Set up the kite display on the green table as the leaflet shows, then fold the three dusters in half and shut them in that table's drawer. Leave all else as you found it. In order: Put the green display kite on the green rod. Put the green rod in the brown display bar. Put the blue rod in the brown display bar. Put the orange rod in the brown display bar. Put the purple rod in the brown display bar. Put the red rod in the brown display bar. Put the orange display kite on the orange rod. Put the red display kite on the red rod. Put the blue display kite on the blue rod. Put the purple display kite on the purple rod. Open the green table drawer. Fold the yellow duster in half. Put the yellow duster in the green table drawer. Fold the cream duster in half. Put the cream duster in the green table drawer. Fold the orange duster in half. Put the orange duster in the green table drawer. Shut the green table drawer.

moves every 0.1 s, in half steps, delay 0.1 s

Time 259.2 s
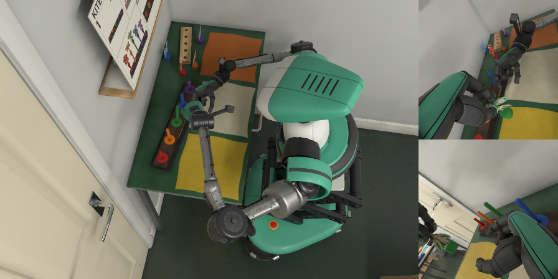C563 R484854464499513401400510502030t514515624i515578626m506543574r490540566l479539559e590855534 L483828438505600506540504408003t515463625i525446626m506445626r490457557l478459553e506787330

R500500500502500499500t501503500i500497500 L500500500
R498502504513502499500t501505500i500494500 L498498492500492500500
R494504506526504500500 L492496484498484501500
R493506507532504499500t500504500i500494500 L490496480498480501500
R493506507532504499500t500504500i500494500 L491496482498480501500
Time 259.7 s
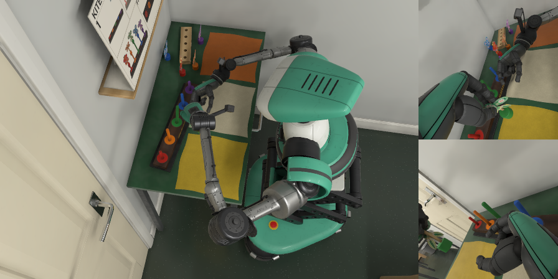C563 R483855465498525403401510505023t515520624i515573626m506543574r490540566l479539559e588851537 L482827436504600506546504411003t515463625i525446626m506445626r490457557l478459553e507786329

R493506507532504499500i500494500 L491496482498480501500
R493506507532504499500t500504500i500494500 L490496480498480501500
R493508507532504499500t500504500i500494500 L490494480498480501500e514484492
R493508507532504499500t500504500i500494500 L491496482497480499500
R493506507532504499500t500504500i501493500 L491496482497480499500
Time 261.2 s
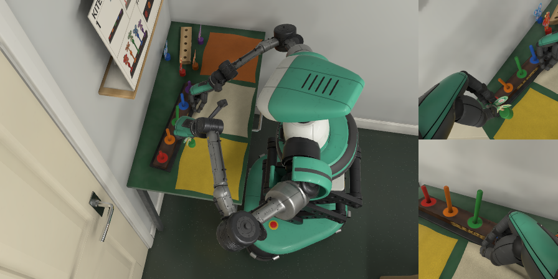C563 R478865470487589456402496521000t515538625i517551625m507543574r490540566l479539559e571841543 L474825421501600503585501447003t516463625i525446626m506445626r490457557l478459553e514780324

R497510499530506507500t500506498i501494498m500500499r500500499l500500499 L491498482498480501500
R500512500532506506500m500500497r500500497l500500497 L491496482498480501500e506490501
R500512500532506506500 L490496483497480499500e507484503
R497512499532506506500m500500497r500500497l501500497 L490494483497480499500e504488502
R497512499530506507500m500500497r500501497l501501498 L491496482498480501500
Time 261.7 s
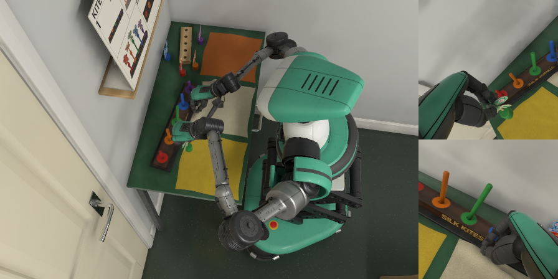C563 R477868472479597486404483523000t515540624i517551625m507543571r490540564l478539557e563847538 L471824416501600501594500465003t516463625i525446626m506445626r490457557l478459553e515778323

R497518499529506508500 L491496482498482501500
R496524500525504510500t501504499i501496499 L491496482498482501500
R493528500517502513500 L492496486498484501500
R491530501508500514500 L494496490498488501500
R496520500504500510500t500504498
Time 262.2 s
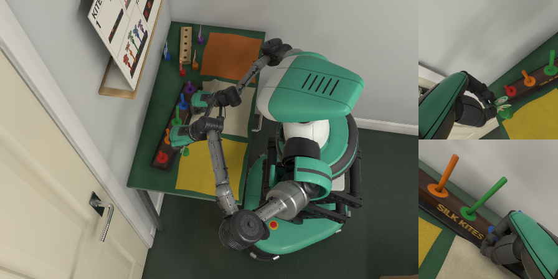C563 R475874473470595507408469522000t515539625i517551625m507543568r490541561l479540555e560852533 L469823412500600500598500480003t516463625i525446626m506445626r490457557l478459553e515777324

hold
Rt501507498i501494498
Rt501508497i501493497m500501498r500501498l500500499
Rt501509498i501492497l500501498
R498500501498500501500m500500497r500501497
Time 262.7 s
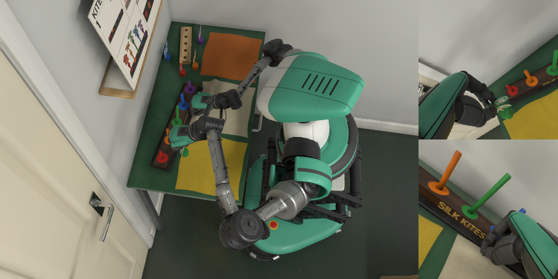C563 R474876473467594508409466522000t515540624i517550625m507544567r490541560l479540554e561853533 L469823411500600500598500482003t516463625i525446626m506445626r490457557l478459553e515777324

R497500502499500503500t501508498m500500498
R495498503500500504500l500500499
R494498501501500506500
R492500502501500506500m500500499
R494502501501500506500
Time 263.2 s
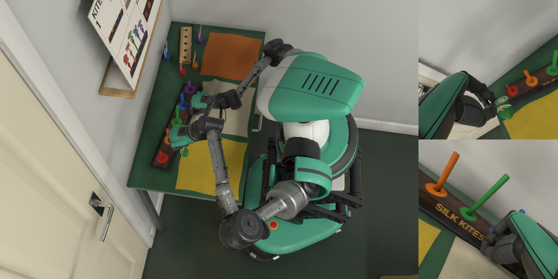C563 R473876473464593508410463522000t515540625i517550625m507544565r490542558l478541552e562853534 L469823411500600500598500482003t516463625i525446626m506445626r490457557l478459553e515777324

R494500501501500506500i501493497
R493500500500500504500t501504499i501496499m500500501
R491500501500500504500m500500502r500500501l500500501
R489500502500500504500t500504498m500500503r500500502l500499502
R488500503500500504500t500507498i500496499
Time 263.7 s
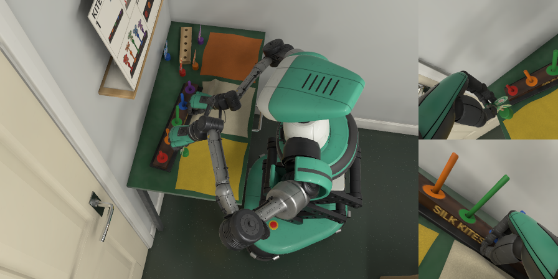C563 R471876473459591509412458521000t515539625i518549625m507544566r490542558l478541553e562853533 L469823411500600500598500482003t516463625i525446626m506445626r490457557l478459553e515777324

R484500505t501507498i500499499m500500502r500499502l501499502
R483500506501498502500t501508498m500500502r500499502
R483502506501498502500t501513497i500497499m500500501r500500501
R482502504m500500499r499501498l500501499
R483502503499500503500m500500497l500501498
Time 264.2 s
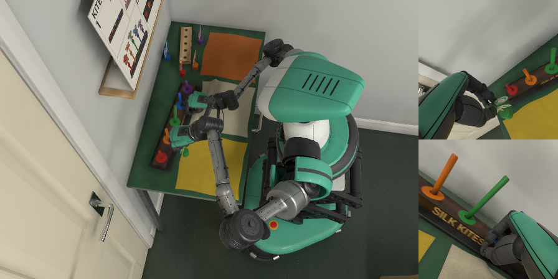C563 R468876474458590509412457520000t514538625i518547624m507544569r490541561l479540555e562853533 L469823411500600500598500482003t516463625i525446626m506445626r490457557l478459553e515777324

R484502505t502506499i500503501m500500498 Lt501491497
R484502505501498502500t502505499i499504501m500499502r500499502l500499502e493494504
R482502504501498502500m500499505r500499504l501499504
R480502505m500500506r500499505l501499504
R480504505499500503500l500499503
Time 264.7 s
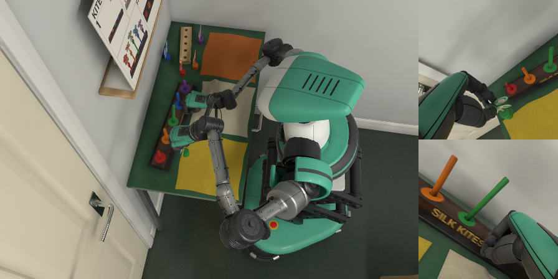C563 R465875474456590508412456519000t513536626i518545624m507543570r490541562l479540557e560853534 L469823411500600500598500482003t516463625i525446626m506445626r490457557l478459553e515777324

R480504505m500500503r500500503
R483504506501498502500
R483504506501498502500r500500501l501500501
R481504507i499506502
R483504506501500502500
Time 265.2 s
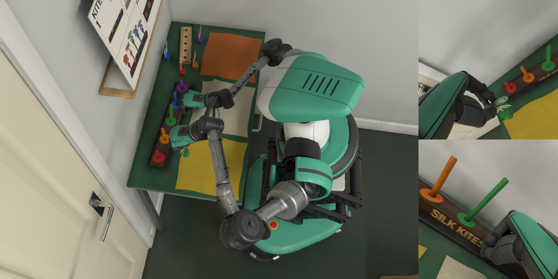C563 R462875475455589508413454517000t513536626i518544623m507543574r490541566l479539559e560852533 L469823411500600500598500482003t516463625i525446626m506445626r490457557l478459553e515777324

R484504505
R489504502501500502500
R492504502
hold
hold
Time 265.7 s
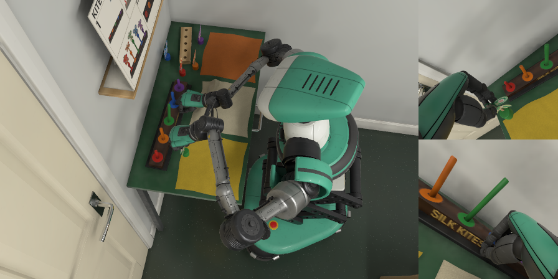C563 R461875475454588508413453517000t513536626i518546624m507543574r490541566l479539559e559853533 L469823411500600500598500482003t516463625i525446626m506445626r490457557l478459553e515777324

R492504502
R489504502
R486504504
R486504504
R486504504
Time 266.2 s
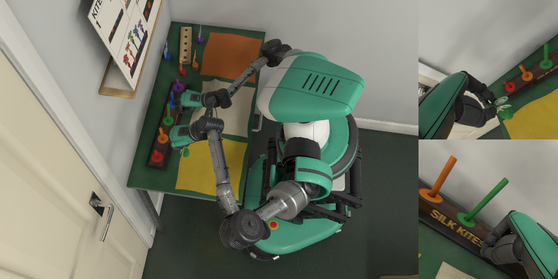C563 R460875476454588508413453516000t513536626i518545624m507543574r490541566l479539559e559853533 L469823411500600500598500482003t516463625i525446626m506445626r490457557l478459553e515777324

R486504504
hold
R492504502
hold
hold
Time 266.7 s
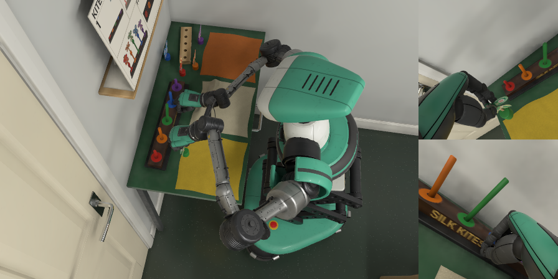C563 R458875476454588508413453517000t513537626i518546624m507543574r490541566l479539559e558853532 L469823411500600500598500482003t516463625i525446626m506445626r490457557l478459553e515777324

R511498498 L494500509
R525490499499500498500 L489498521
R535472507499500494500 L485494533
R539452521497500488500t502506499e509460530 L483492541e480482540
R537440529497500483500i500499500e508448535 L481490545e481480545
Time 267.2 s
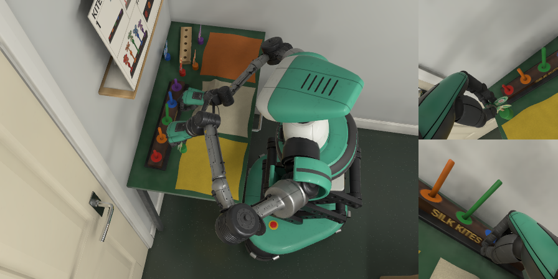C563 R463873476455589508412455517000t513538625i517550625m507543574r490541566l479539559e560851534 L467822415500600500598500482003t516463625i525446626m506445626r490457557l478459553e513776328

R534438536497500480500i500499500 L480490543
R527444544498498482500t502507498i500498499 L480492543
R522450555498498485500t502508498i500496499m500500499r500500499l500500499 L478492544
R517454562498498485500t502503499i500501500 L479492546
R517456562498498485500t502504499 L481492545
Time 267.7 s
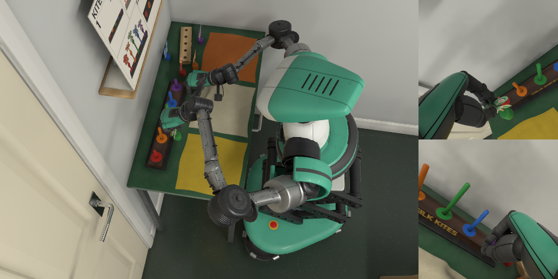C563 R472857488470595505406469517000t513540625i517550625m507543573r490541565l479539559e565836544 L460820428500600500598500482003t516463625i525446626m506445626r490457557l478459553e508772340

R517456562496498486500t502506498i501497499 L480490543
R516456565497498488500t502508498i501494499m500500498r500500498l500501499 L480490543e491490546
R516458565499498487500t502507498m500500497r500500497l500501498 L480492543
R518458564498498485500t502506498i501495498 L478490544
R517458562496498486500t502504499i500499500r500500499 L478492544
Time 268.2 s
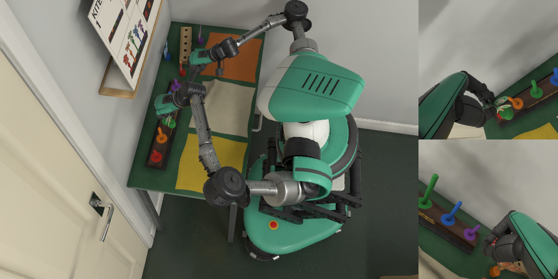C563 R477846505482598503403482516000t513540625i517550625m507543571r490541563l478540557e577816550 L455818440500600499598500482003t516463625i525446626m506445626r490457557l478459553e504771352

R516458561497498488500t502502499i500502500m500500501r500500501l501500501 L480492543
R514464550498498489500m500500503r500500502l501499502 L484492536
R510472536r500500503 L490494525
R504486518498500497500t501503499m500500502l500500502 L494498513
R501496506m500500501l500500501
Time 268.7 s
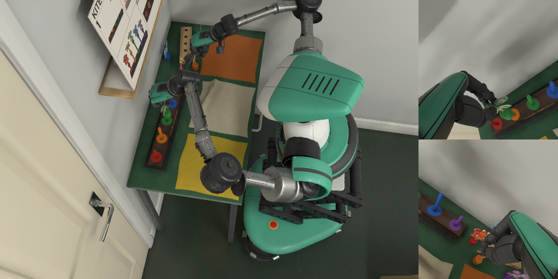C563 R480837518491600501402491515000t513538625i518549625m507543573r490540565l479539558e586800550 L450816449500600500598500482003t516463625i525446626m506445626r490457557l478459553e502772363

Lt503491498m500504498
Rm500500501 L501498497
hold
hold
hold
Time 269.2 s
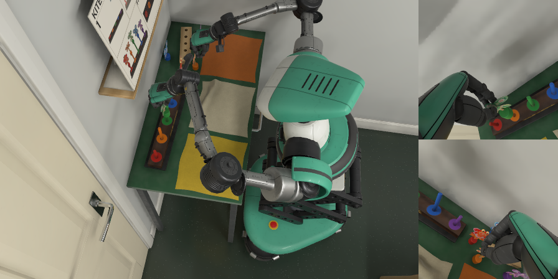C563 R480837518491600501401491515000t513538625i518549625m507543574r490541565l479539559e586800550 L450816449500600500598500482003t516463625i525446626m507445625r490457557l478459553e502772363

L502498499
Rr500500501
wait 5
Rt501503499
Ri499503501
hold
Rt501505499i500501500
Rt501508498i501495498m500500498r500500498l500500499
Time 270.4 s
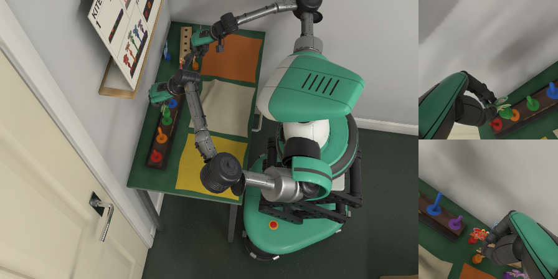C563 R480837518491600501401491515000t513539625i517552626m507543574r490540566l479539559e586800550 L450816449500600500598500482003t516463625i525446626m507445625r490457557l478459553e502771363

Rt502509497i502493497m500500497r500500497l501500497 L499500503
Rt502506498i501496498m500500497r500500497 L497502511502500499500
Rm500500497r500500497 L496504521
Rt501504499i500496499m500500497r500500497l500501498 L497506533502502499500
Rr500501498 L495508541502504499500e498506534
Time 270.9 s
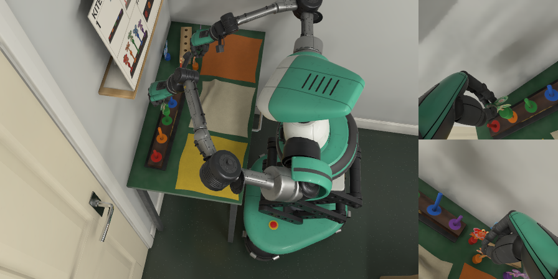C563 R480837518491600501401491515000t514542624i518552625m507543570r490540563l479539556e586800550 L450816452501600500598500482003t516463625i525446626m507445625r490457557l478459553e501772365

Rm500501499 L494510544503504501500e500502538
Rr500501499 L496512543503502501500
Rt501504498 L497514537503502501500
L498520532
L498520520
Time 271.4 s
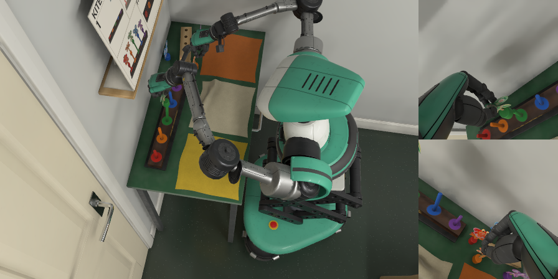C563 R480837518491600501401491515000t514541624i518552626m507544569r490541561l479540555e586800550 L448820463501600502598499479003t516463625i525446626m507445625r490457557l478459553e501774375

Ri500497499 L501518509
L501510502
Ri501497499 Lt501491497m499503499
hold
hold
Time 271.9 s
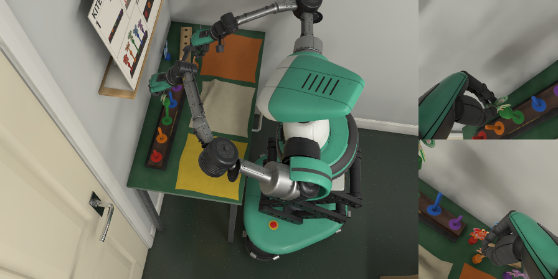C563 R480837518491600501401491515000t514541624i518552626m507544569r490541561l479540555e586800550 L448823465501600502598500479003t516463625i525446626m507445625r490457557l478459553e500776377

Rt501504499 L500500500
L500502500
L500504500
L502506499
L502506499
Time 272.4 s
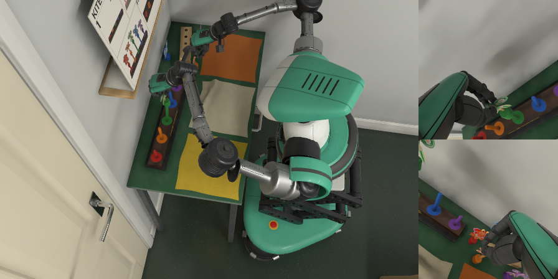C563 R480837518491600501401491515000t514541624i518552626m507544569r490541561l479540555e586800550 L448824465501600502598500479003t516463625i525446626m506444626r490457557l478459553e500776377

L500506500
L500506500
L500506500
L500506500
L500506500
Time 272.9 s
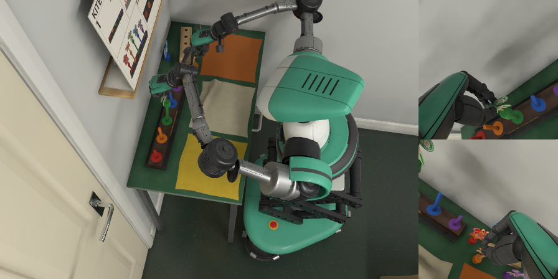C563 R480837518491600501401491515000t514541624i518552626m507544569r490541561l479540555e586800550 L448826465501600502598500479003t516463625i525446626m506444626r490457557l478459553e500777377

L502506499
L501504497
hold
L500500500
Ri500498499
Rt501503499
hold
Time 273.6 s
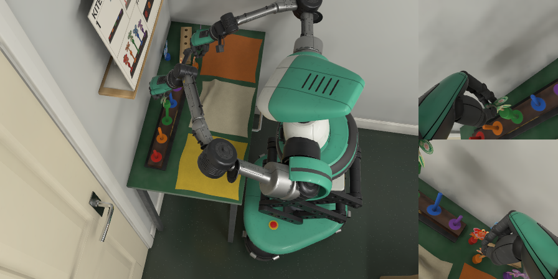C563 R480837518491600501401491515000t514541624i518552626m507544569r490541561l479540555e586800550 L448827465501600502598500479003t516463625i525446626m506444626r490457557l478459553e499777377

hold
Ri500497499 L499500498
L498500497
L495502496
L495502496
L492502495
L492500495
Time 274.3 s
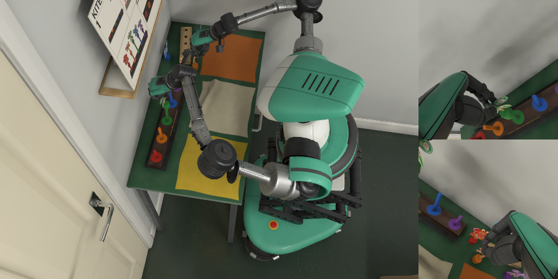C563 R480837518491600501401491515000t514541624i518552625m507544569r490541561l479540555e586800550 L447827464501600502598500479003t516463625i525446626m506444626r490457557l478459553e499778376

L492500495
L494502494
L494504494
L495504496
hold
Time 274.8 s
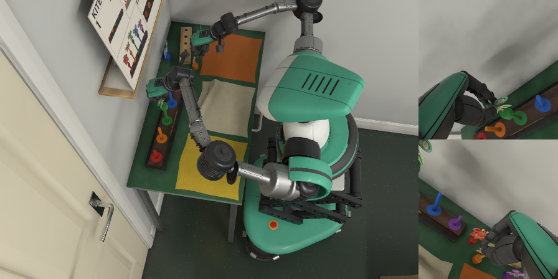C563 R480837518491600501401491515000t514541624i518552625m507544569r490541561l479540555e586800550 L445828463501600502598500479003t516463625i525446626m506444626r490457557l478459553e499778376

L500502500
hold
hold
hold
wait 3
L500504500
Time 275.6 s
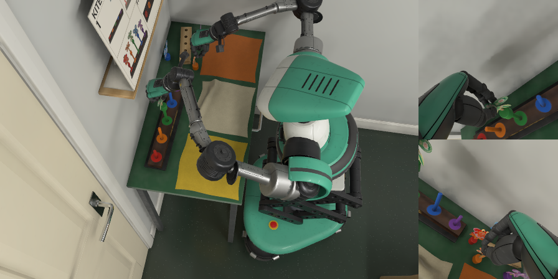C563 R480837518491600501401491515000t514541624i518552625m507544569r490541561l479540555e586800550 L445829463501600502598500479003t516463625i525446626m506444626r490457557l478459553e498779376

hold
L502504499
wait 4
Lt502487496i498508497m500506497
Lt503483494i497510496m500508496l500500499
Lr500500499
hold
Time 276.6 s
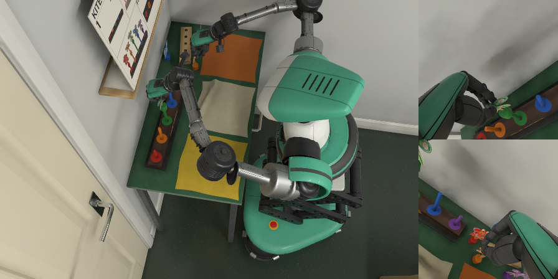C563 R480837518491600501401491515000t514541624i518552625m507544569r490541561l479540555e586800550 L445829463501600502598500479002t516463625i524446626m506445625r490457557l478459552e498779375

L500504500l500499499
L500506500
L500508500
hold
L499510498
hold
hold
L500510500
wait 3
Lt504474489i497513494m499511494
Lt505467484i496517492m498514492
Lt505466483i495517492
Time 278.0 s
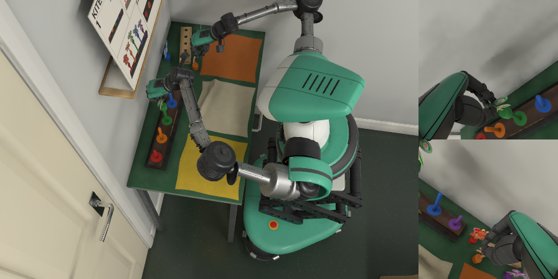C563 R481837518491600501401491515000t514541624i518552625m507544569r490541561l479540555e586800550 L445829463500600503598500479002t516463625i524447626m507446625r490457556l478458551e498779375

hold
L500510500
hold
L499512498
L499514498t504466483i491517492m504514493
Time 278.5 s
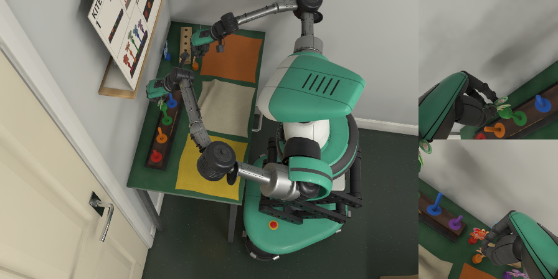C563 R481837518491600501401491515000t514541624i518552625m507544569r490541561l479540555e586800550 L445829463500600503598500479001t516463625i528448625m501446624r490457556l478458551e498779375

L500516500
L500516500
L499518498499500498500i494520490m504516491
L499518498
hold
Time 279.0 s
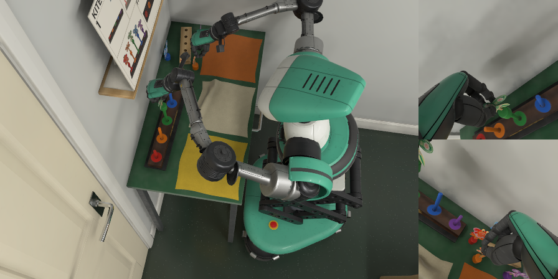C563 R481837518491600501401491515000t514541624i518552625m507544569r490541561l479540555e586800550 L445829463500600503598500479001t515462624i524446626m502446625r490457556l478458551e498779375

Lm498514493
hold
hold
Lm501515491
hold
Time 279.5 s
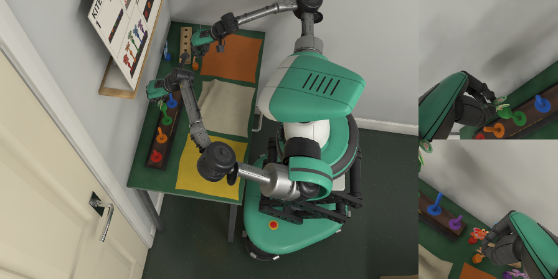C563 R481837518491600501401491515000t514541624i518552625m507544569r490541561l479540555e586800550 L445830463500600503598500479001t515462624i525447626m502446625r490457556l478458551e498779375

hold
Lm496512494
Lt503474489i494515493m497510495
L499512498t501491497i498505498m499503499
L499510498t500501500i501500500m501500500
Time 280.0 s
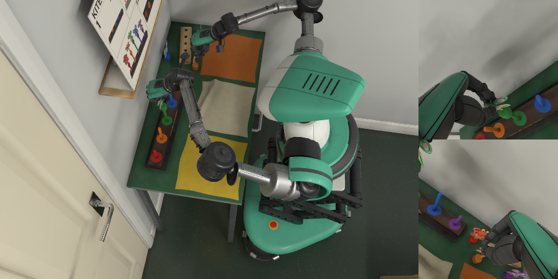C563 R481837518491600501401491515000t514541624i518552625m507544569r490541561l479540555e586800550 L445830463500600503598500479001t516462624i526447626m509445625r490457556l478458551e498779375

L500506500t501501500i502499500m501499500e503496501
L500500500t501501500i501498500m500498500e504492502
L500494500t501501499i500498499m500498499
Lt500505500i501492500m500494500r500501501l500501501
Lt500510500i500488500m499490500r500501504l500500503
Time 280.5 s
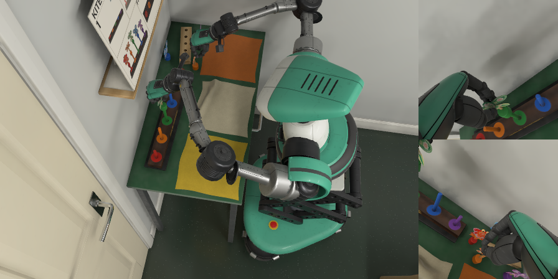C563 R480837518491600501401491515000t514541624i518552625m507544569r490541561l479540555e586800550 L445830463501600503598500479007t516465624i526444626m510443625r490457556l478458551e499779376

Lt499508500i499490500l500501504
Li498495500m498495500r500501507l501502506
Lm498498500
Lr500501505l501500502
Li499500500r500500502l500500502
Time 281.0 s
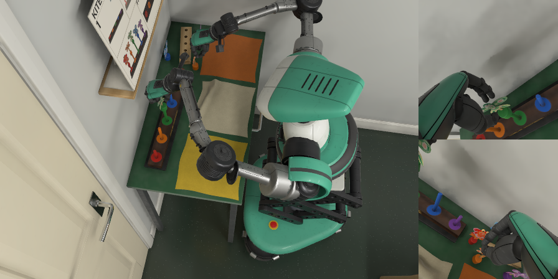C563 R480837518491600501401491515000t514541624i518552625m507544569r490541561l479540555e586800550 L445830463501600503598500479026t515474624i524433626m508433625r490459564l478460557e499779376

hold
hold
Ll501501501
hold
L500502500
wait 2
Rt501504499
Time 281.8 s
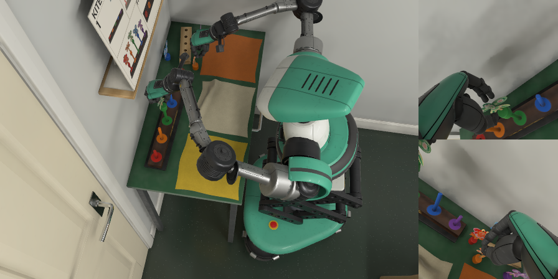C563 R480837518491600501401491515000t514541624i518552625m507544569r490541561l479540555e586800550 L445830463501600503598500479027t515474624i524433626m507433625r490459566l479461560e499779376

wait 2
Rt500497501i500503501m500499504
Rt500480503i500522504m499500522r500500501
Rt499467503i502540502m498519546r500500502l500500502
Rt501456499i505543498m499551549r500499504
Rt501463496i506534494m501561532r500499505l500500503
Rr500499503
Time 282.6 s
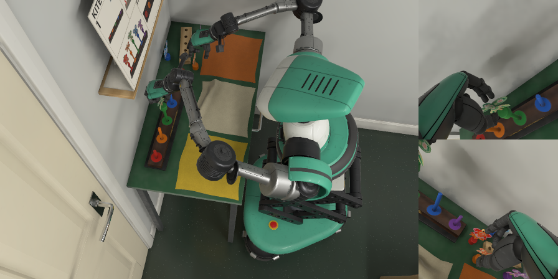C563 R480837518491600501401491515050t513510627i520589628m505562615r490541563l479540556e586800550 L445830463501600503598500479027t515474624i524433626m507433625r490459566l479461560e499779376

Rt501489497i502508498l500500502
Ri500501500m500506500
Rm500502500l500499501
hold
Rt500501500
